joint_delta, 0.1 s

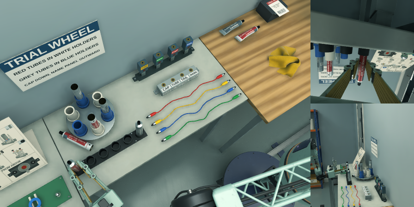R joints -76 88 70 65 -87 160, 572 902 957, 98 18 10, -18 98 0, 30. Torso joints 333. Base. Camera 263 751 2099, 31 -24 -92, -53 -85 4

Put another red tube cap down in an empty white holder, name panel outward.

R500496504500500500499
